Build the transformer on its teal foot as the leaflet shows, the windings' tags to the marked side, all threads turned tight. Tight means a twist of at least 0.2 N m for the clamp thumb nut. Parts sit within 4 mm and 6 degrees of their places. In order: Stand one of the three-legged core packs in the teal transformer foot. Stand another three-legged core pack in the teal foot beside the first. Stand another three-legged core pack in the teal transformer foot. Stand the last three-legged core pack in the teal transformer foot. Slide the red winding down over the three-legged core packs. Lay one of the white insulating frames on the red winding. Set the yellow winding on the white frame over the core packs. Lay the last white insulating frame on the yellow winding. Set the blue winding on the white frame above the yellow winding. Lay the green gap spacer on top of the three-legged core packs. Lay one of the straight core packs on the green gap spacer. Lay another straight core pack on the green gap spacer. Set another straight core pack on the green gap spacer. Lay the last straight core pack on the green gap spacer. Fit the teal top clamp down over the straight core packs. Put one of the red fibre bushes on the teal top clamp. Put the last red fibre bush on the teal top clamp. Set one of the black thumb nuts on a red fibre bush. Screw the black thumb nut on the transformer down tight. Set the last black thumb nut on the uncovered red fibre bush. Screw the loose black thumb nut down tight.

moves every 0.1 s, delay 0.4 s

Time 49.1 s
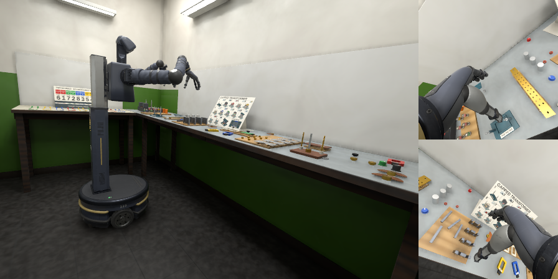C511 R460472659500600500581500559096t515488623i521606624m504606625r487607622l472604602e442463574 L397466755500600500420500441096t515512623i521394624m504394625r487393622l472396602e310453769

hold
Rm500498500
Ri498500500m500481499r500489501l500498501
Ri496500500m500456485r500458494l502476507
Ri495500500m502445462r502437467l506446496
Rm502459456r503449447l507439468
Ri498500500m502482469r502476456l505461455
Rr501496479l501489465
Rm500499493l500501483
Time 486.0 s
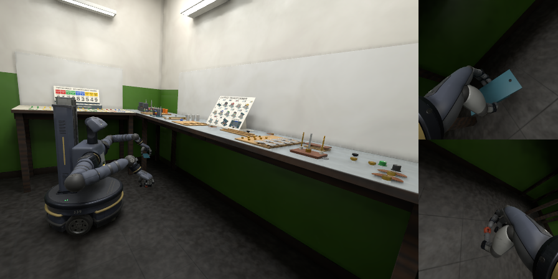C511 R399650554500600500598500518005t518531606i518559608m506544568r490541561l478540555e322617486 L338650741500600500410500456052t515487624i524420625m506420625r490457556l478459551e236617750

B488500500
hold
hold
hold
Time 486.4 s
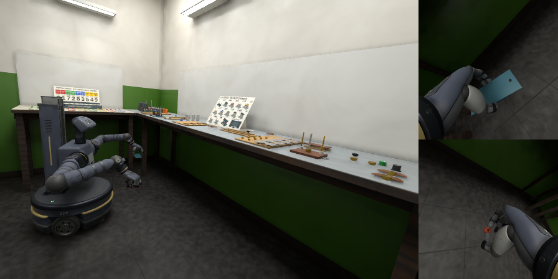C511 R383650549500600500598500518005t518531606i518559608m506544568r490541561l478540555e308617482 L322650736501600500410501456052t515487624i524420625m506420625r490457556l478459551e222617746

hold
hold
R500498500 L500497500
R500495500e500495500 L500494500e500495500
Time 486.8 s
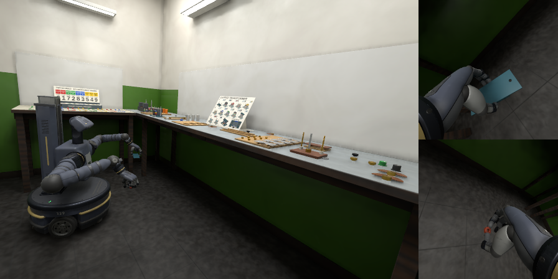C511 R381650548500600500598500518005t518531606i518559608m506544568r490541561l478540555e307617481 L320650735500600500410500456052t515487624i524420625m506420625r490457556l478459551e221617745

R500490500e500490500 L500489500e500489500
R500486500e500485500 L500485500e500485500
R500483500e500482500 L500482500e500482500
R500480500e500480500 L500478500e500480500
R500476500e500479500 L500475500e501480500
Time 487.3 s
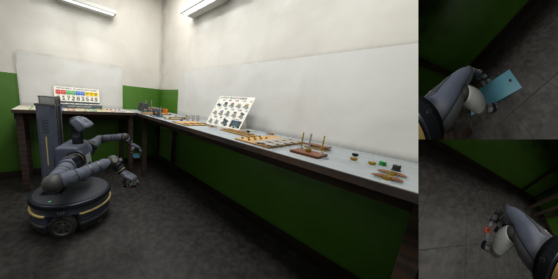C511 R381648548500600500598500518005t518531606i518559608m506544568r490541561l478540555e307615482 L320648735500600500410500456052t515487624i524420625m506420625r490457556l478459551e221615745

R500474500e501479500 L500473500e502480500
R500475500e500479500 L499475500e501480500
R499479499e500479500 L500477500e500480500
R500480499e499479500 L500479500e500479500
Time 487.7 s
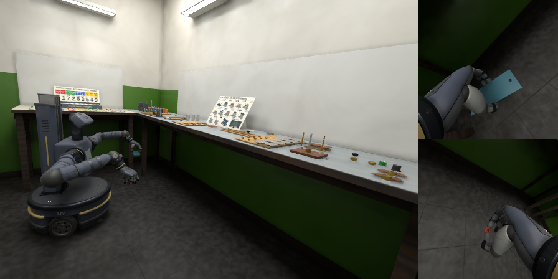C511 R381640548500600500598500518005t518531606i518559608m506544568r490541561l478540555e307606482 L320640735500600500410500456052t515487624i524420625m506420625r490457556l478459551e222607745

R500479500e500479500 L500478500e500479500
R500480500e500479500 L500479500e500479500
R500480500e500479500 L500479499e500479500
R500479500e500479500 L500477499e500479500
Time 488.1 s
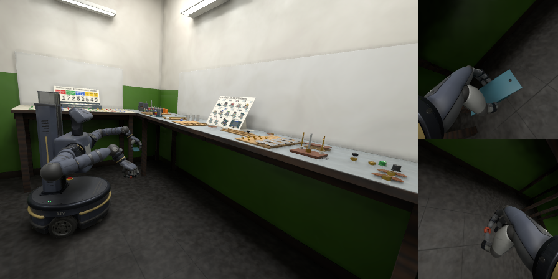C511 R381630548500600500598500518005t518531606i518559608m506544568r490541561l478540555e307597482 L320630735500600500410500456052t515487624i524420625m506420625r490457556l478459551e222598745

R500479500e500479500 L500477500e500479500
R499478500e500479500 L499478500e500479500
R500479500e500479500 L500478500e500479500
R500478500e500479500 L500477500e500479500
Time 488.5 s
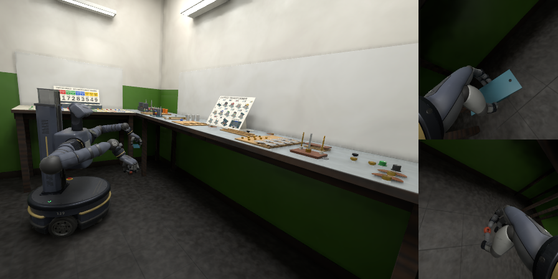C511 R381621548500600500598500518005t518531606i518559608m506544568r490541561l478540555e308588482 L320621735500600500410500456052t515487624i524420625m506420625r490457556l478459551e222589745

R500479500e500479500 L500478500e500479500
R499480500e499480500 L499479500e500479500
R500481500e499480500 L500480500e500480500
R500479499e500480500 L500478500e500480500
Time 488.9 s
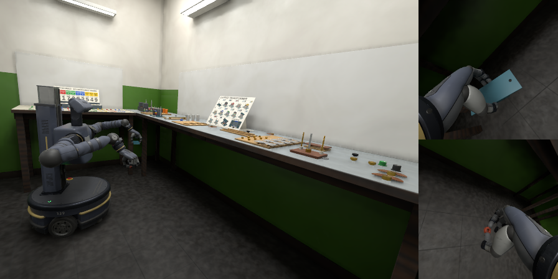C511 R381610548500600500598500518005t518531606i518559608m506544568r490541561l478540555e308579482 L320610735500600500410500456052t515487624i524420625m506420625r490457556l478459551e222580745

R500480499e500480500 L500478500e500480500
R500479500e500480500 L500478500e500480500
R500480500e500480500 L500479500e500480500
R500480500e500480500 L500479500e500480500
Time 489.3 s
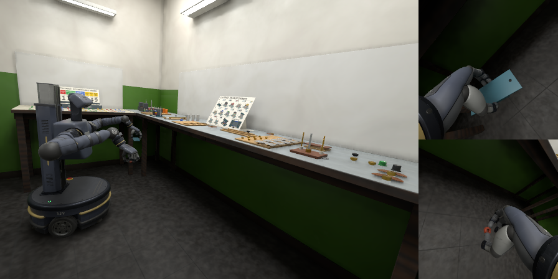C511 R381603548500600500598500518005t518531606i518559608m506544568r490541561l478540555e308570482 L320603735500600500410500456052t515487624i524420625m506420625r490457556l478459551e222571745

R500481500e500480500 L500479500e500480500
R500480500e500480500 L500479499e500480500
R500480500e500480500 L500479499e500480500
R500480500e500480500 L500479500e500480500
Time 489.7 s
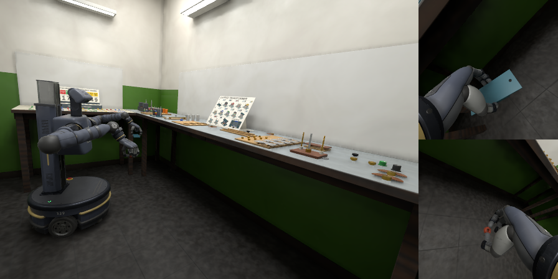C511 R381593548500600500598500518005t518531606i518559608m506544568r490541561l478540555e308562482 L320593735500600500410500456052t515487624i524420625m506420625r490457556l478459551e222562745

R500479500e500480500 L499479500e500480500
R499480500e500480500 L499479500e500480500
R499480499e499480500 L500479500e500480500
R500482499e499480500 L500481500e500480500
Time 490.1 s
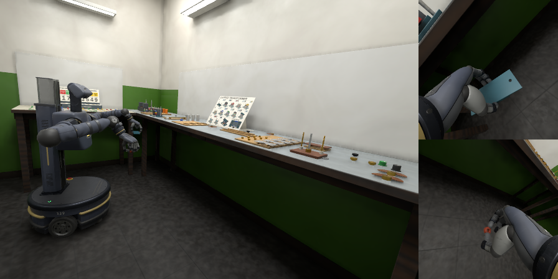C511 R381585548500600500598500518005t518531606i518559608m506544568r490541561l478540555e308553482 L320584735500600500410500456052t515487624i524420625m506420625r490457556l478459551e222554745

R500485500e499480500 L500484500e499479500
R500490500e499484500 L500488500e498483500
R500494500e499491500 L500492499e499490500
R500497500
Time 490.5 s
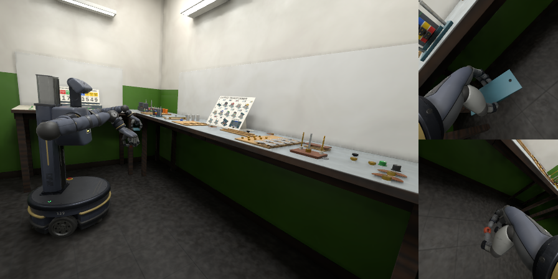C511 R381577548500600500598500518005t518531606i518559608m506544568r490541561l478540555e307545482 L320577735500600500410500456052t515487624i524420625m506420625r490457556l478459551e222545745

L500498500
hold
hold
hold
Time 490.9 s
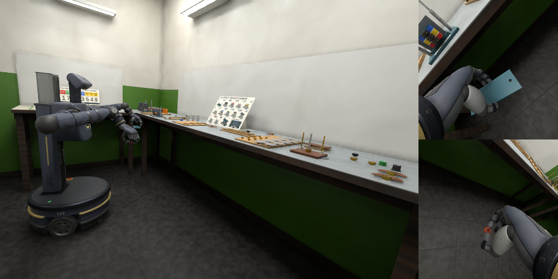C511 R381573548500600500598500518005t518531606i518559608m506544568r490541561l478540555e307540481 L320573735500600500410500456052t515487624i524420625m506420625r490457556l478459551e221540745

hold
R500497500 L500496500
R500493500e500494500 L500492500e500494500
R500489499e499488500 L500488499e500488500
R499486499e499484500 L499484499e499484500
R499483500e500482500 L499481500e500482500
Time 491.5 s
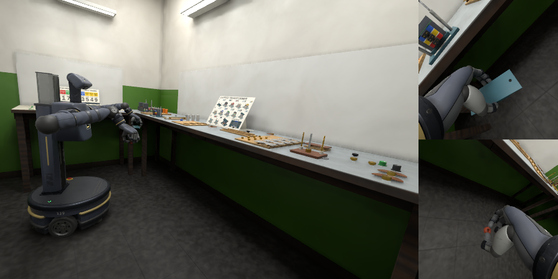C511 R381573548500600500598500518005t518531606i518559608m506544568r490541561l478540555e307540482 L320573735500600500410500456052t515487624i524420625m506420625r490457556l478459551e221540745

R500478500e500480500 L500477500e500480500
R500474500e501478500 L500474500e502480500
R500473500e501478500 L500472500e502480501
R500476500e501478500 L499476500e501479500
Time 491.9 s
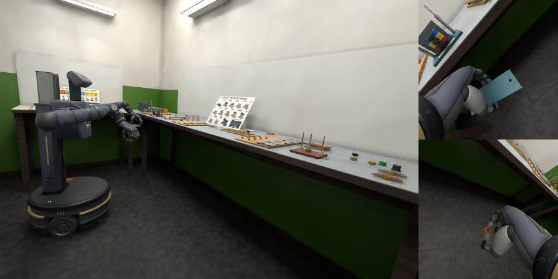C511 R381568548500600500598500518005t518531606i518559608m506544568r490541561l478540555e307534481 L320568735500600500410500456052t515487624i524420625m506420625r490457556l478459551e221534745

R500478500e500479500 L500476500e500479500
R500479499e500479500 L500477500e500479500
R500479499e500479500 L500477500e500479500
R500480500e500479500 L500479499e500479500
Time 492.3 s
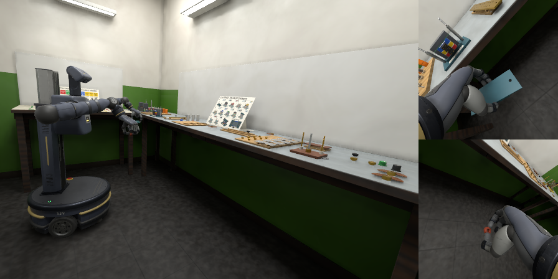C511 R381557548500600500598500518005t518531606i518559608m506544568r490541561l478540555e308524482 L320557735500600500410500456052t515487624i524420625m506420625r490457556l478459551e222525745

R499479500e500479500 L500478499e500479500
R499480500e500479500 L500479500e500479500
R500479499e500479500 L499478500e500479500
R500479500e500479500 L499478500e500479500
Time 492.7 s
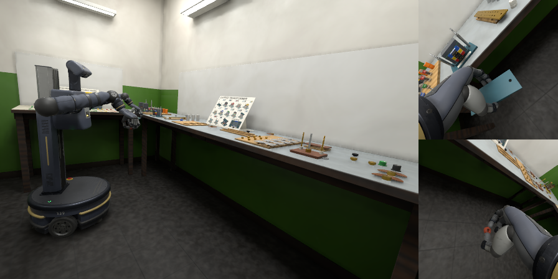C511 R381547548500600500598500518005t518531606i518559608m506544568r490541561l478540555e308515482 L320547735500600500410500456052t515487624i524420625m506420625r490457556l478459551e222516745

R500478500e500479500 L500477500e500479500
R500479500e500479500 L500478500e500479500
R500480500e500479500 L500479500e500479500
R500479500e500479500 L500478499e500479500
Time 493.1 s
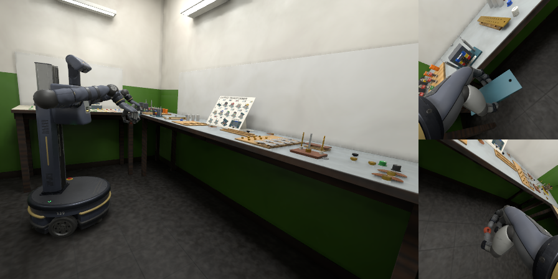C511 R381538548500600500598500518005t518531606i518559608m506544568r490541561l478540555e307506482 L320538735500600500410500456052t515487624i524420625m506420625r490457556l478459551e222507745

R500479500e500479500 L500478499e500479500
R499478499e500479500 L500477500e500479500
R499478499e500479500 L499477500e500480500
R500479500e500480500 L499478500e500480500
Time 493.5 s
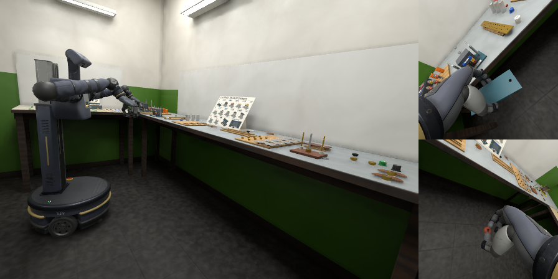C511 R381530548500600500598500518005t518531606i518559608m506544568r490541561l478540555e308497482 L320530735500600500410500456052t515487624i524420625m506420625r490457556l478459551e222498745

R500480500e500480500 L500480499e500480500
R500480500e500479500 L500478500e500479500
R500480499e499479500 L500478500e500479500
R500479499e500479500 L500479500e500479500
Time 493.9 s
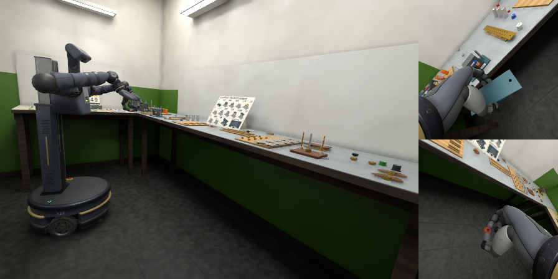C511 R381521548500600500598500518005t518531606i518559608m506544568r490541561l478540555e308488482 L320521735500600500410500456052t515487624i524420625m506420625r490457556l478459551e222489745

R500479500e500479500 L500478500e500479500
R499479500e500479500 L500477500e500479500
R499479500e500479500 L499478500e500479500
R500479500e500479500 L500478499e500479500
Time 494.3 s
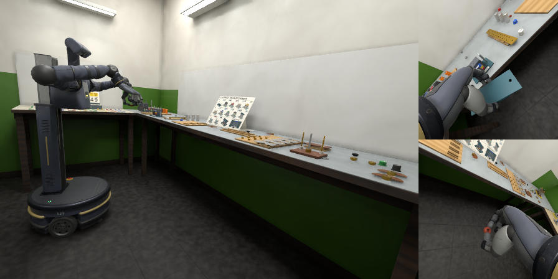C511 R381511548500600500598500518005t518531606i518559608m506544568r490541561l478540555e307479482 L320511735500600500410500456052t515487624i524420625m506420625r490457556l478459551e222480745

R500481500e500479500 L500480499e500479500
R500484499e499480499 L500483500e499478500
R500488499e499484499 L499488500e498482500
R500492500e499490500 L499491500e499489500
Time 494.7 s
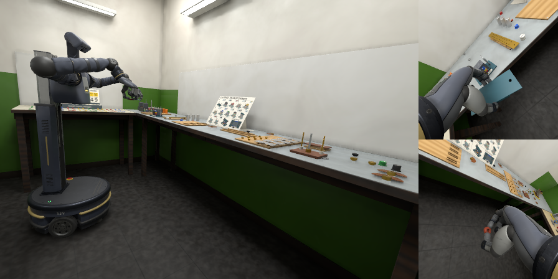C511 R381503548500600500598500518005t518531606i518559608m506544568r490541561l478540555e307470482 L320503735500600500410500456052t515487624i524420625m506420625r490457556l478459551e222471745

L500495499
Lt501484498i500508499m499506499
hold
hold
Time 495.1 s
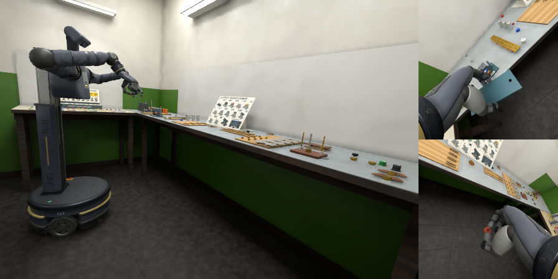C511 R381497548500600500598500518005t518531606i518559608m506544568r490541561l478540555e307464482 L320497735500600500410500456052t515487624i524420625m506420625r490457556l478459551e221464745

hold
B501500502
B507500510
B517500523
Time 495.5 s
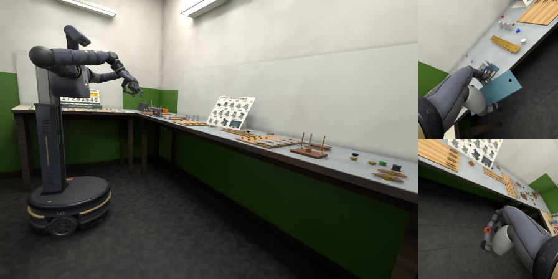C511 R381497548500600500598500518005t518531606i518559608m506544568r490541561l478540555e307463482 L320497735500600500410500456052t515487624i524420625m506420625r490457556l478459551e221464745

L501500502 B527501537
R503501503 L502501503 B535502549
B543502559
R500499502 L499499501 B549503565
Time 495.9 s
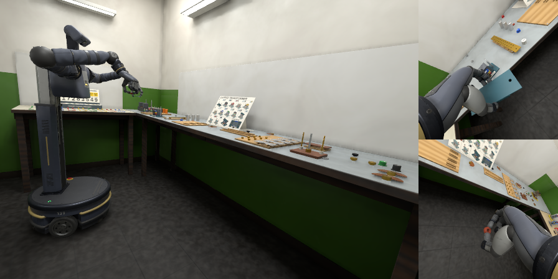C511 R385496553501600500598499521005t518531606i518559608m506544568r490541561l478540555e314463484 L319496738501600500411501454052t515487624i524420625m506420625r490457556l478459551e220464746

B553503572
R501500501 B555504576
B555504576
B554504574
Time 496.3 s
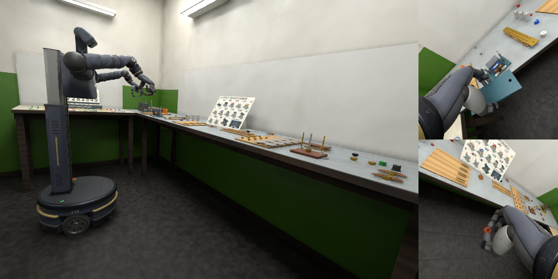C511 R405496580500600500594500534005t518531606i518559608m506544568r490541561l478540555e350463505 L313496754500600500419500441052t515487624i524420625m506419625r490457556l478459551e213463747

B551504569
B547503563
B540502553
B532502542
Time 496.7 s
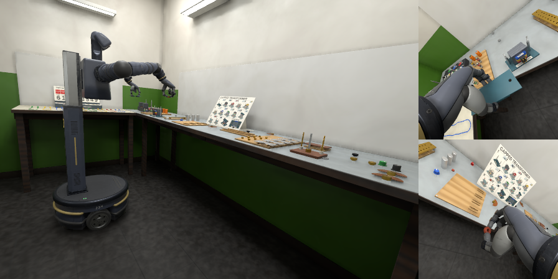C511 R429497627500600500584500555005t518531606i518559608m506544568r490541561l478540555e392463542 L300496776500600500434500425052t515487624i524420625m506419625r490457556l478459551e203463746

B523501532
L499497498 B513501518
R499499496
R500499495 L501497497
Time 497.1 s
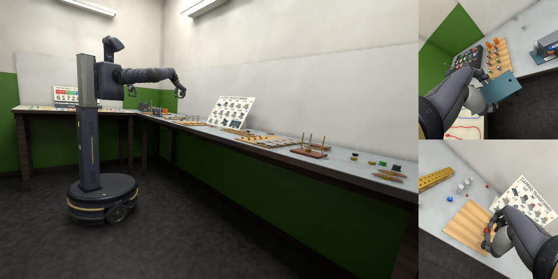C511 R440497672500600499572500570005t518531606i518559608m506544568r490541561l478540555e417463575 L285497792500600500450500413052t515487624i524420625m506419625r490457556l478459551e197463744

hold
hold
hold
hold
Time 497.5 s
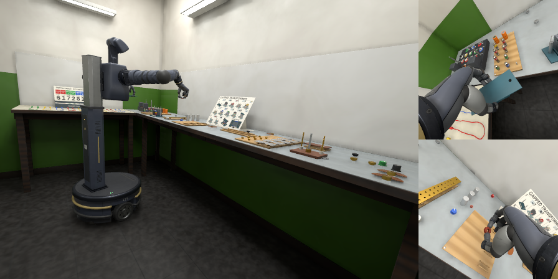C511 R441497678500600500569500572005t518531606i518559608m506544568r490541561l478540555e420463580 L282497795500600500453500412052t515487624i524420625m506419625r490457556l478459551e196464744

hold
hold
hold
hold
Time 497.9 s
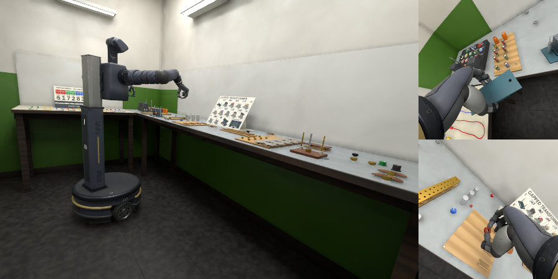C511 R441496678500600500569500572005t518531606i518559608m506544568r490541561l478540555e420464580 L282496794500600500453500412052t515487624i524420625m506419625r490457556l478459551e196464744

L506499498500501500500 B500500500
L514499496500502500500
L524499493500503500500
L532499492500504500500
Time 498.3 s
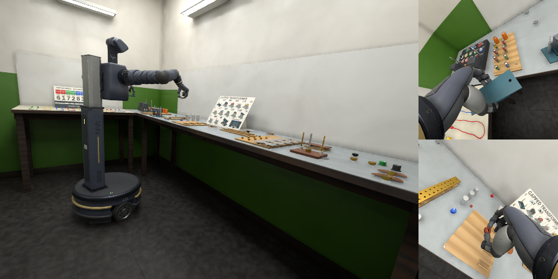C511 R441496678500600500569500572005t518531606i518559608m506544568r490541561l478540555e420464581 L282496794500600500453500412052t515487624i524420625m506420625r490457556l478459551e196464744

L535499491500504500500
L535498491500504500500
L535499490499504500500
L535499490499504500500
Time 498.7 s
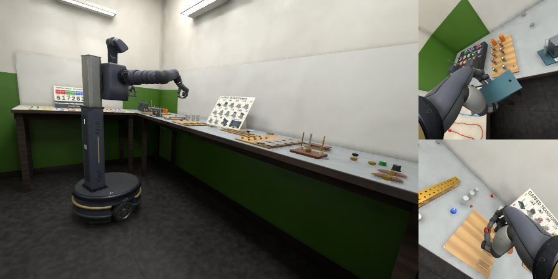C511 R441496678500600500569500572005t518531606i518559608m506544568r490541561l478540555e420464581 L291496791500600500449500414052t515487624i524420625m506419625r490457556l478459551e203470751

L535499491500504500500
L535499491500504499500
L535499490500504499500
L535499490500505500500
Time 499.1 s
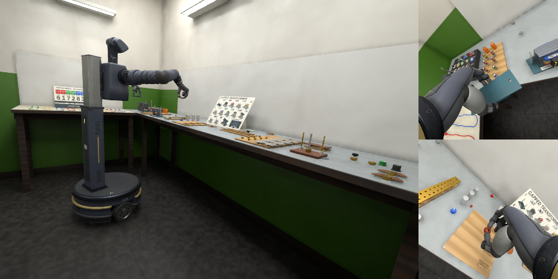C511 R441496678500600500569500572005t518531606i518559608m506544568r490541561l478540555e420463581 L306496787500600499444499417052t515487624i524420625m506419625r490457556l478459551e218478761

L535498491500505500500
L535499491500504500500e533502510
L535500490500504499500
L534500490500504499500
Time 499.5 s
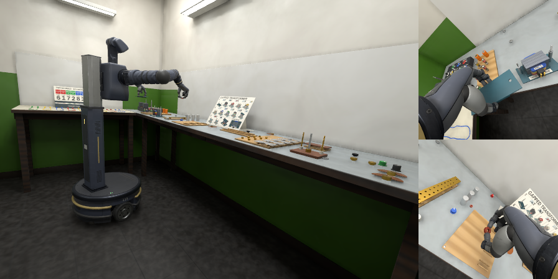C511 R441496678500600500569500572005t518531606i518559608m506544568r490541561l478540555e420463581 L320496784501600499440500420052t515487624i524420625m506419625r490457556l478459551e233483768

L534503491500504500500
L533507491499504500500
L531514492499504500500
L527519493500503499500
